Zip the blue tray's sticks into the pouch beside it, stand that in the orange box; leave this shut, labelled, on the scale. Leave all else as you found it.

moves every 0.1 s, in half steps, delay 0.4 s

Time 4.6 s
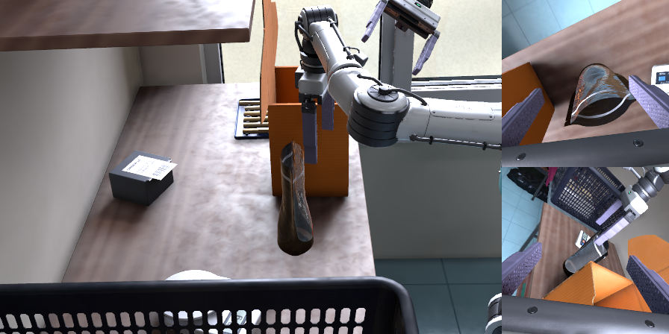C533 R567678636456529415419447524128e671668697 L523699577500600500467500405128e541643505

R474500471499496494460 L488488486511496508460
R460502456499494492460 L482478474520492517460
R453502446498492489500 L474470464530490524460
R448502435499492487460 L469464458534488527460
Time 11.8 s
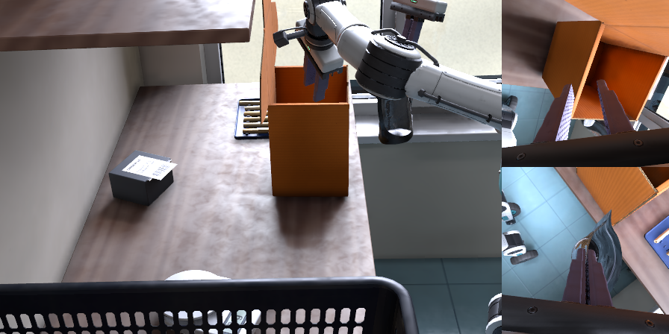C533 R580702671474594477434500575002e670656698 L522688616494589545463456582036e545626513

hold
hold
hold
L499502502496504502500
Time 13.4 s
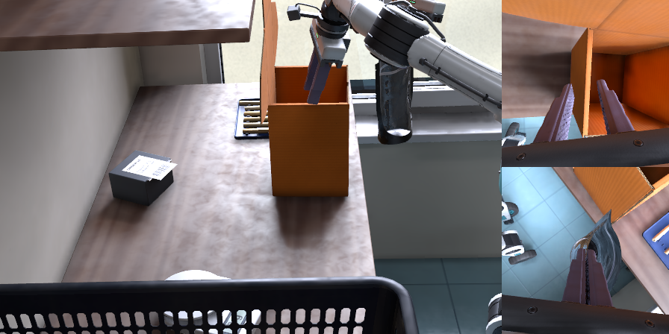C533 R580702671474594478434499575002e670656699 L521692618475595519493479597036e552621532

L498540503493504507500
L499544502498502503500
L500544500
L501532498
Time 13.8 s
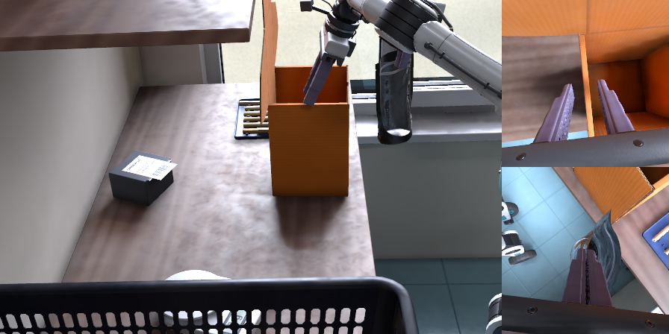C533 R580702671474594478434499575002e670656698 L519696620460592505508498600036e558621544

L502520501502500501472
hold
L500502500
hold
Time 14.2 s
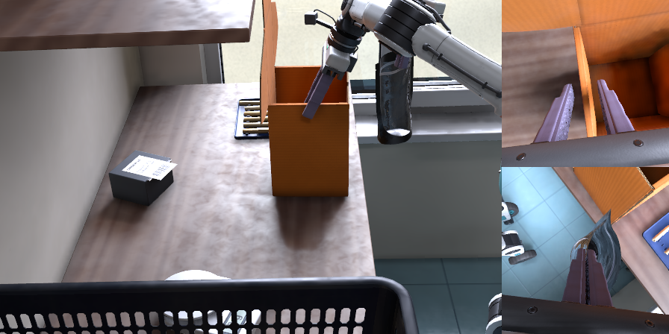C533 R580702671474594478434499575002e670656698 L519704621458591504510501600036e557624546

hold
hold
L500496500
L500480497500500500497
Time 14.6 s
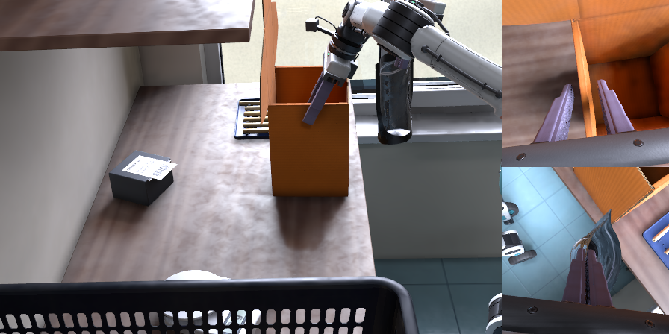C533 R580702671474594478434499575002e670656698 L519707621457590504510500600030e557625546

L500462490500502500505
L499454464501506498500
L499454437503510500500
L499458420503512500500
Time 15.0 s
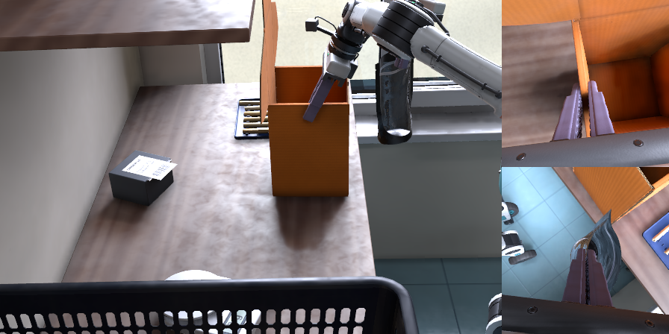C533 R580702671474594478434499575002e670656698 L519706620458591504510500600009e557625546

L499462413500512500500
L497464416500506500500
L494464424500498500500
L489468433500484500500e512476449
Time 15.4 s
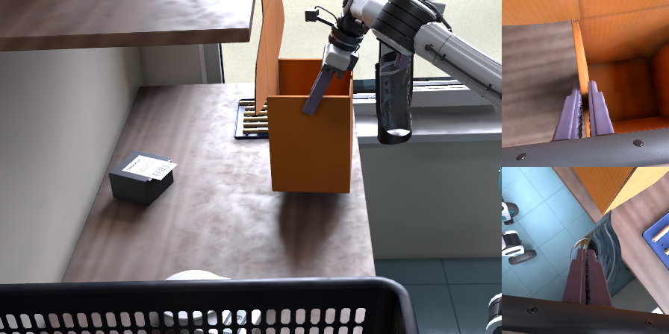C533 R580702671474594478434499575002e670656698 L519697611458591507516500599009e555618536

L485472439500470500500
L484482441500466500500
L480496439502468501500
L480516429502474501500
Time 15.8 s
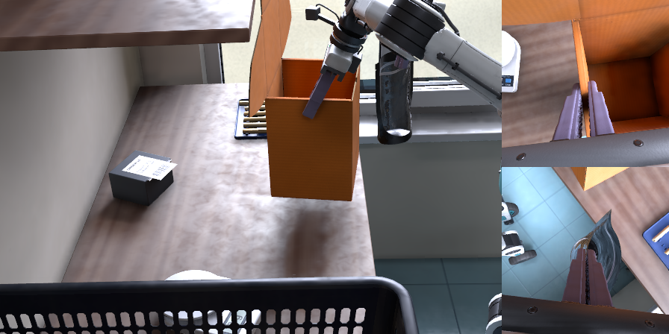C533 R580702671474594478434499575002e670656698 L518689593458591508518500598009e554612516

L479530420501480498500
L477538416501484498500
L477542416500484500500e497512446
L479542420502486501500e498514449
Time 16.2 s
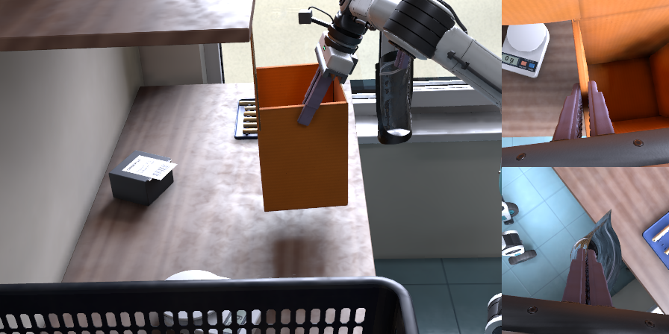C533 R580702671474594478434499575002e670656699 L513688576458590496491500600009e556609507

L482538430502488501500e488534445
L488538449500492500500e485540459
L492536470500496500500
L497528488
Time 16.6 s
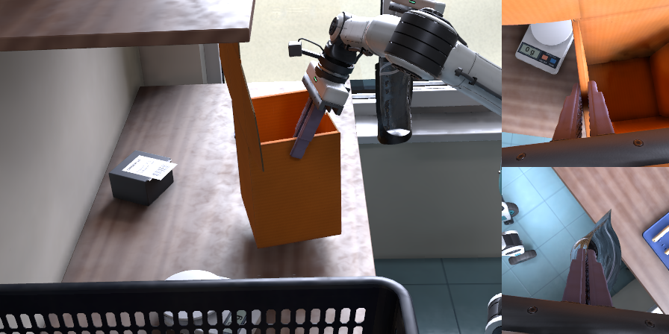C533 R580702671474594478434499575002e670656698 L508697558459591492480500598009e554612495

L498518499500500500521e492516497
L500510500e494512498
L500502500502500501500e498504496
hold
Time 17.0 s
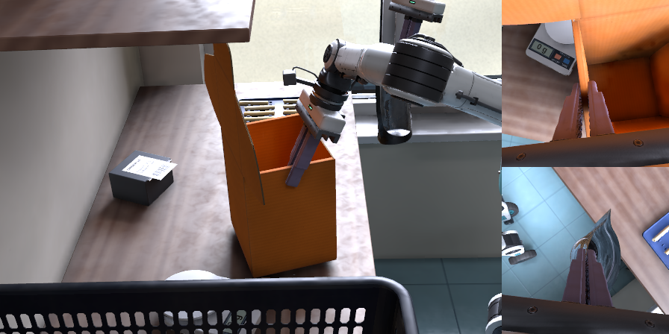C533 R580702671474594478434499575002e670656698 L506704550459591489475500597009e552618489

L502496501
L500476500
L501450498
L510432500498508496500
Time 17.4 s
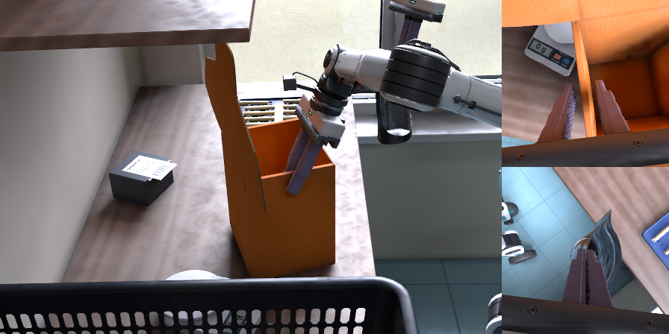C533 R580702671474594478434499575002e670656699 L505706550459591490475500597030e551620489

L520428500496518495500
L531440498494532491500
L542454493491542486500
L546464494491544486500
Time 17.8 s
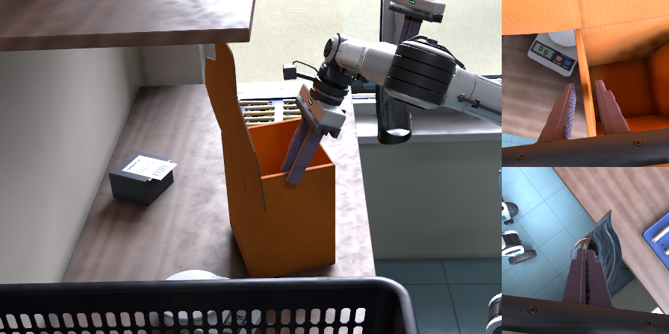C533 R580702671474594478434499575002e670656698 L506699550459591490476500597030e552618487

L545470496492542487500
L532478496494532488500
L520486497496520492500e509494491
L510494500498510496500
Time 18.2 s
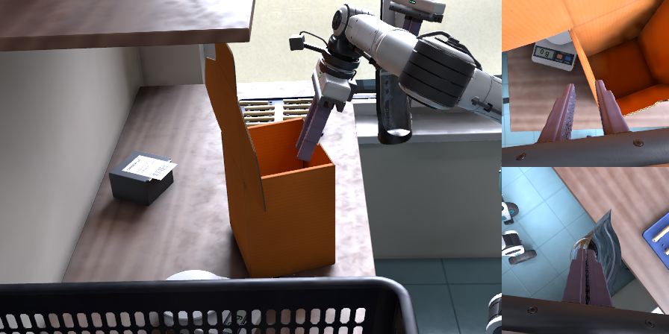C533 R580702671474594478434499575002e670656698 L514686549465593495503506600030e557615481

hold
L500500500
hold
hold
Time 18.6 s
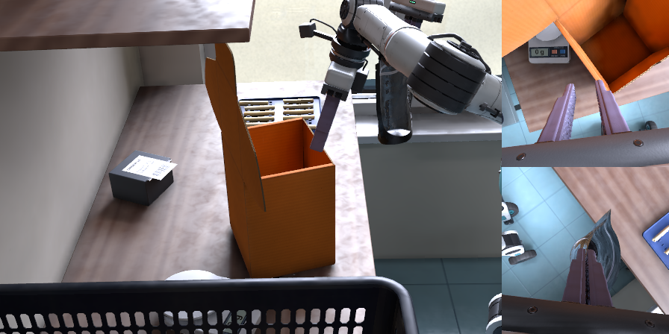C533 R580702671474594478434499575002e670656698 L520681548470596499524509597030e559614477

B502500505
B506500516
B512500531
R497502498 L497502498 B518501545
B522501556
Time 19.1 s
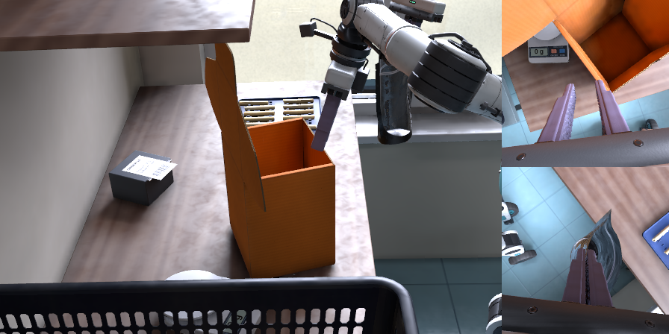C533 R580702671474594478434499575002e670656698 L520681548471596498525509596030e559614477

R497500498501500498500 B525501563
R498500499 L501500498 B526502568
B527502570
B526502569
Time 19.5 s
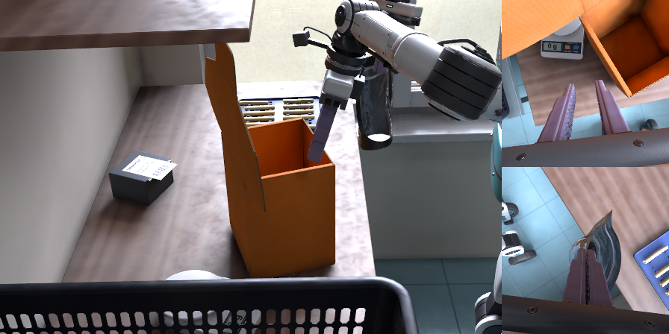C533 R562702665476594475426499567002e653656701 L517681536471596495514509599030e563614471

B524501564
B521501555
B517501544
B512501532
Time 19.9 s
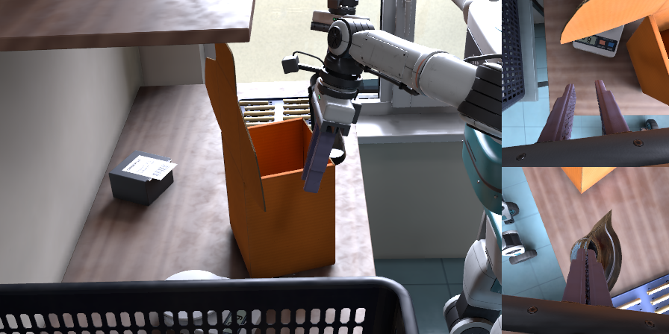C533 R527703644484594471412500548002e601656700 L513682508473596489490509599030e575614454

R502498501499500502500 B507500518
R502498504 L500498503
R504500505 L499498504
hold
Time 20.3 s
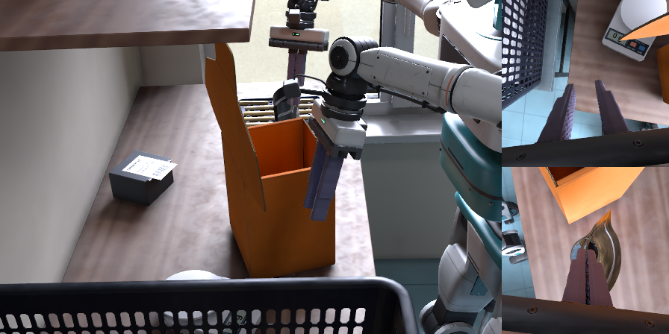C533 R509703627488594469406500535002e574656694 L514682491475596485476509597030e583614447

hold
hold
hold
hold
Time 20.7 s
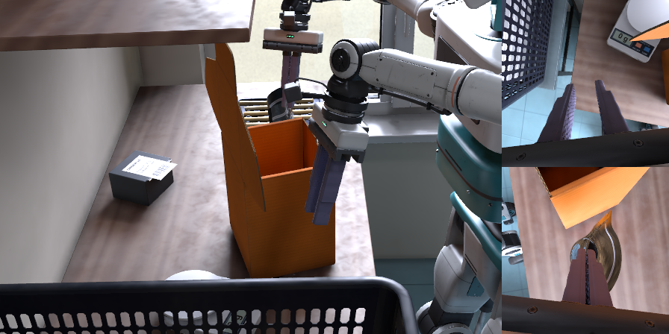C533 R508702627488594468406499534002e573656694 L515681491475596485475509596030e583614447

hold
R499498504
R491488526500504500500
R480480552500508500500
R461490563501510498500
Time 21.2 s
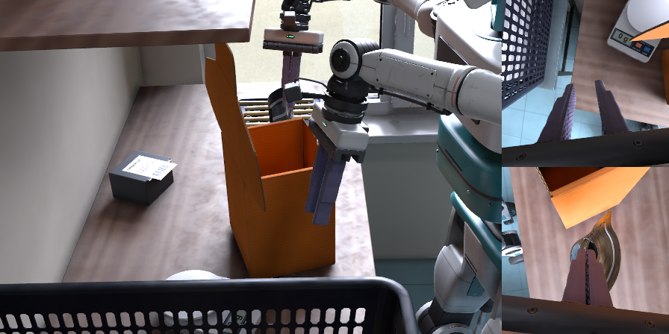C533 R508702627488594468406499534002e573656694 L515681491475596485475509596030e583614447

R446504564501514498500
R445514562502520501500
R456518560502526501500
R474518556502530501500
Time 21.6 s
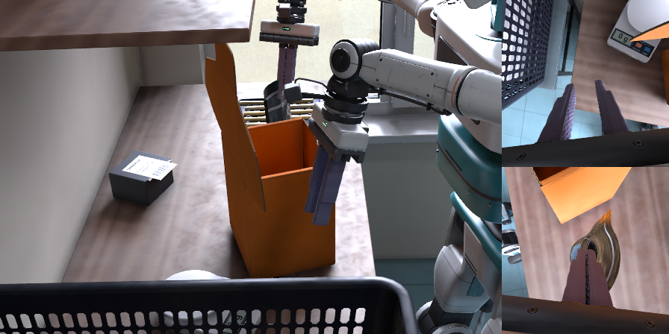C533 R503700636487594469408500539002e575656694 L515681491475596485475509596030e583614447

R486520549499532502500
R495524534499524502500
R499528514500512500500
R500526503
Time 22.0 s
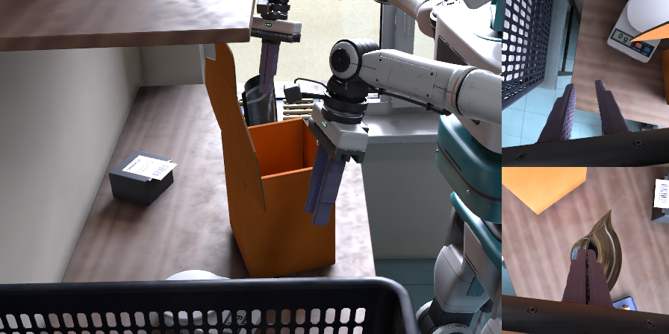C533 R494703650482594472417500555002e575656694 L515681491475596485475509596030e583614447

R500518500500502500516
R500508500
hold
hold
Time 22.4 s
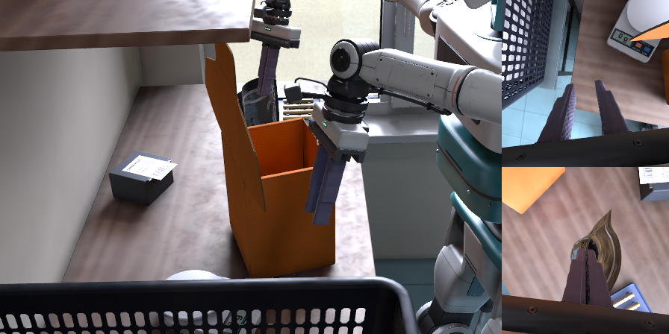C533 R493708654478594474423500564002e579655695 L515681491475596485475509596030e583614447

R500496500
R500472500
R502444501500502503505
R509424501501516508500
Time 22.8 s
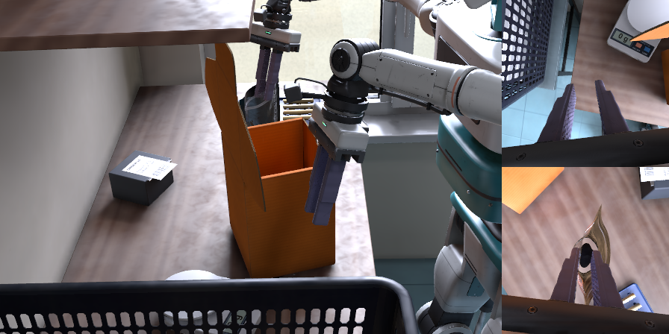C533 R493710654478594474424500565018e579655696 L515681491475596485475509596030e583614447

R520420507501530516500
R535438520502536521500
R549464535500538520500e601486511
R562496550495532514500
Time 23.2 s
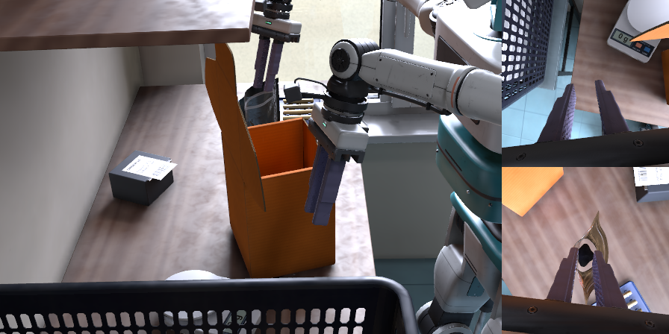C533 R494702654476594475425499567023e579655696 L514681491475596485475509596030e583614447

R575522564494526508500
R580538573494522505500
R581544576491520506500
R572548575491520506500e613512461
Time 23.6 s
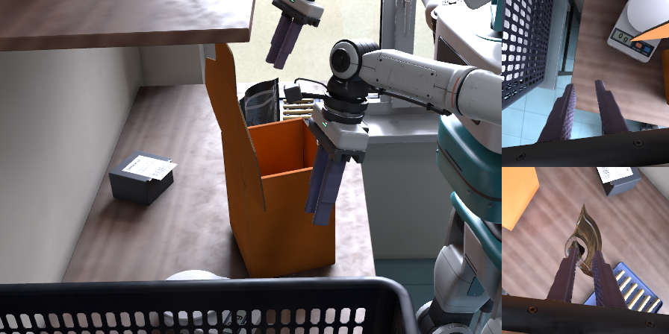C533 R502690660456589485448489584023e595651698 L515681490475596485475509596030e583614447

R563554570492520504500
R547562564494520505500
R532570558494522508500
R515576551495520511500e527528483
